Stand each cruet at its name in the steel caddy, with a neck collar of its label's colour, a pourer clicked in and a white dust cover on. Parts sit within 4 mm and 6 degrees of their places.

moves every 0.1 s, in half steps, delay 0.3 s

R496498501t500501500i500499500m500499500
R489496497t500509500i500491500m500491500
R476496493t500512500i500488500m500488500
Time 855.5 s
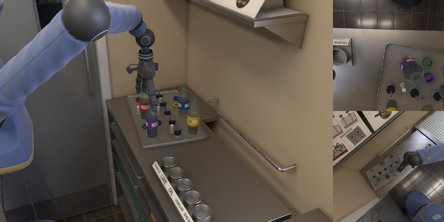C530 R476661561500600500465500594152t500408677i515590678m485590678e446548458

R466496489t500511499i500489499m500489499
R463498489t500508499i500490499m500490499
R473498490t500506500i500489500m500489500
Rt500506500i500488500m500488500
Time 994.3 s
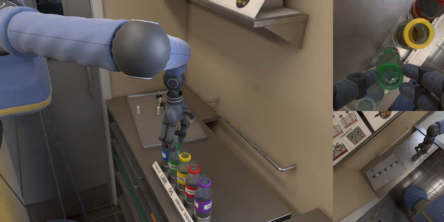C530 R506679505503600500440502420036t500470677i515529678m485527677e483551408

hold
R497488500m500502501
R497466500
R497442508500504500500
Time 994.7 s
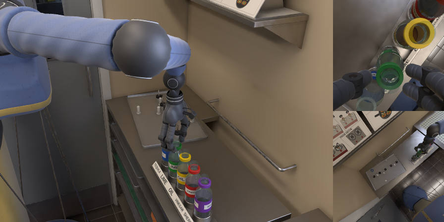C530 R506679505503600500440502420047t500464677i515534678m485533678e483551408

R497424525500514500500e500464508
R497426551501524501500
R500450585501532501500
R502484609499536501500
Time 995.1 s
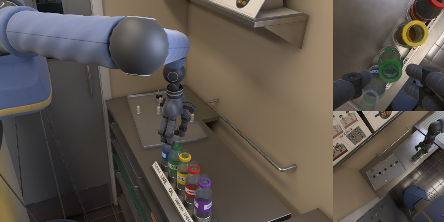C530 R506671505504600500438502422049t500463677i515535678m485535678e482548407

R503508619499536501500e567492609
R503518619501536501500e560500613
R501526613503538500500e551508604
R499528612503538500500
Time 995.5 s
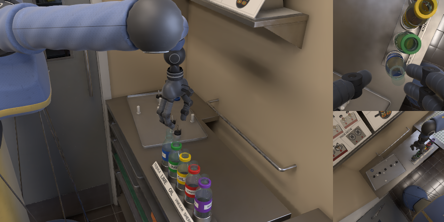C530 R507663523503600499421502438049t500463677i515535678m485535678e490542420

R498530610503536500500
R499530612501536499500
R501532613501536499500e533528609
R501532613501536499500
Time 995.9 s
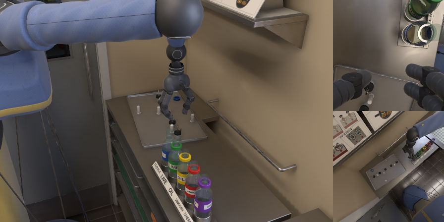C530 R507669547502600499408501462049t500463677i515535678m485535678e502542445

R502532615504536499500
R501532613504536499500
R501530610501536499500e513534600
R501530610501536499500e508536609
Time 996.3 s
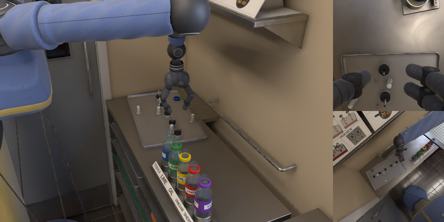C530 R508677571501600499401501487049t500463677i515535678m485535678e510548469

R501532613501536499500e503540605
R501534613501536499500e499548600
R502532612501536499500e493546603
R503530610503536497500
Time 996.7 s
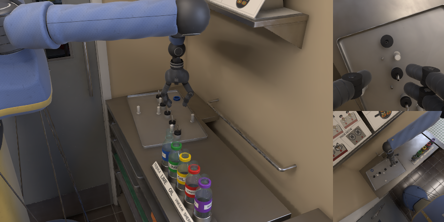C530 R509684594501600499401501514049t500463677i515535678m485535678e513555493

R502532612503536497500
R502532612501536499500
R502532612501536499500e472542608
R502532612503536497500e467516616
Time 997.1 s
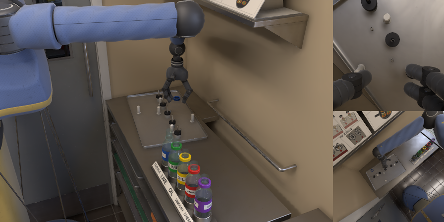C530 R509691618500600499408501540049t500463677i515535678m485535678e512564515

R502532612503536497500e460512618
R503530613503536497500
R503528610503536497500
R503532607501536499500
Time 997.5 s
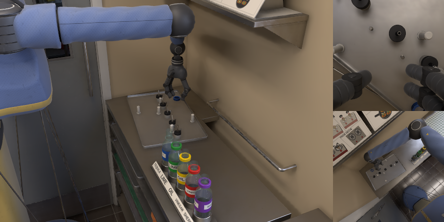C530 R510699641500600499422500563049t500463677i515535678m485535678e506571538

R503528602501532499500
R502524586503526497500
R502516566501516496500
R500510542
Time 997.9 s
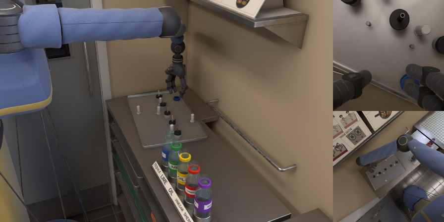C530 R511706664499600499441500581049t500463677i515535678m485535678e495579562

R500502520
R500500503501500499500
hold
hold
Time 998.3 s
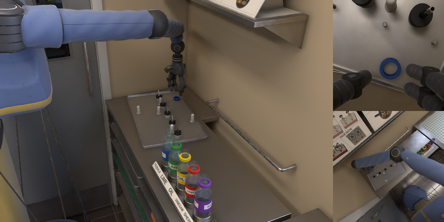C530 R511709677499600499449500586049t500463677i515535678m485535678e483586578

hold
hold
R497498497
R499498496
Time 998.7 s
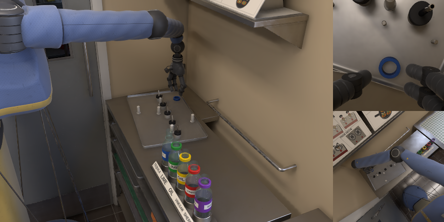C530 R511709677500600500449500586049t500463677i515535678m485535678e483586579

hold
hold
hold
R497514500
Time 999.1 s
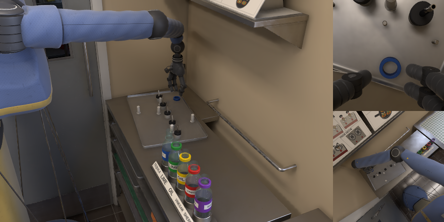C530 R511709677500600500449500586049t500463677i515535678m485535678e483586578

R497530500
R496540499
R497536500t500504500i500496500m500495500
R497532500t500505500i500495500m500494500
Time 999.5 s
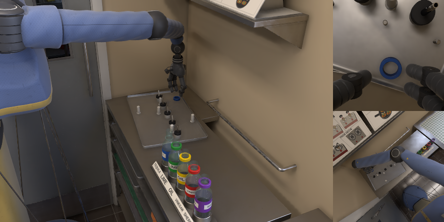C530 R511712677500600500449500586049t500463677i515535678m485535678e483587578

R497522500t500505500i500495500m500494500
R497510500t500505500i500495500m500494500
R497504497t500505500i500495500m500495500
Rt500505500i500495500m500495500
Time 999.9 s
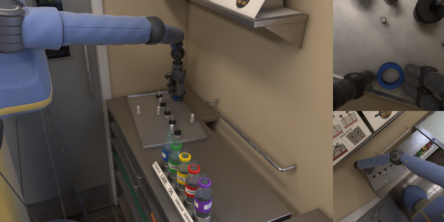C530 R511719677499600500449500586041t500467677i515531678m485530678e480592580

Rt500500499i500501500m500499500
Rt500505499i500497499m500497499
Rt500509497i500493498m500493498
Rt500513496i500491497m500491497
Ri500491498
hold
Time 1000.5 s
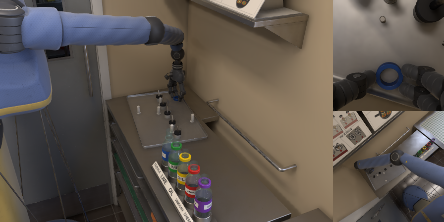C530 R511720677500600500449500586034t500471677i515528678m485527678e480593581

Rm500492498
R497500497e493498507
R497482494
R496460487499498499500
R496446462500492500500
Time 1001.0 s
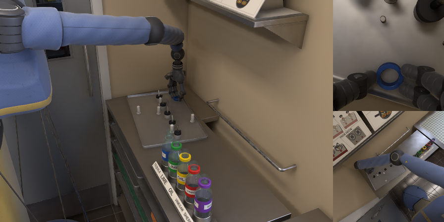C530 R511720677500600500449500586032t500472676i515527677m485526677e480593581

R491446432500486500500
R492450405500484500500
R490456397499482501500
R492458394500482503500e559462398
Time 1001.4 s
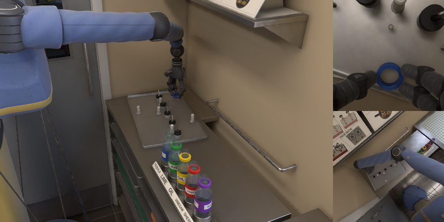C530 R511712672500600500446500584032t500472676i515527678m485526677e485587575

R491462395500482503500e550458401
R491460395499482501500e543462402
R490460394497482503500e536466401
R488462395497482503500e531468404
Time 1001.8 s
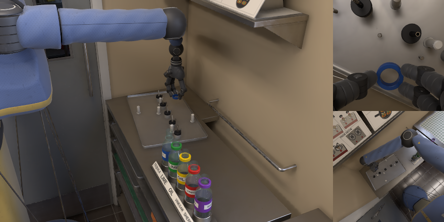C530 R510703651501600501436500577032t500472676i515527678m485526677e500578553

R491460395499482501500
R490462394499482501500
R490460394497482503500
R490460394497480503500e514462404
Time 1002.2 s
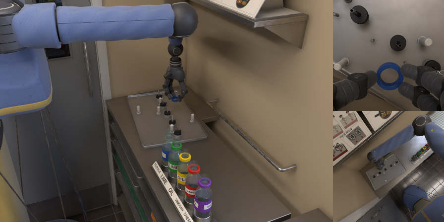C530 R508696630501600501426500568032t500472676i515527678m485526677e508569531

R490460394497480503500
R491458395499482501500
R488462395499482501500
R491462395499482501500
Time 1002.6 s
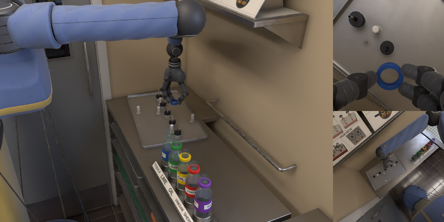C530 R506688607501600501418500557032t500472676i515527678m485526677e512562509

R491462395496482501500e492466402
R491462395496482501500e488466398
R488462395499482501500e483472393
R488466393499482501500e478476388
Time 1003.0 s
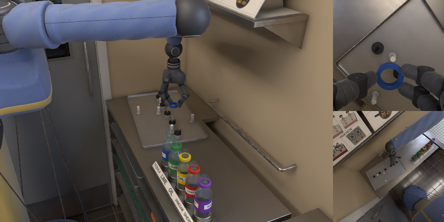C530 R505680585501600501411500546032t500472676i515527678m485526677e513555487

R490472391499482501500e474484390
R491474393499482501500e468484390
R491478393499482501500
R488482393497482500500
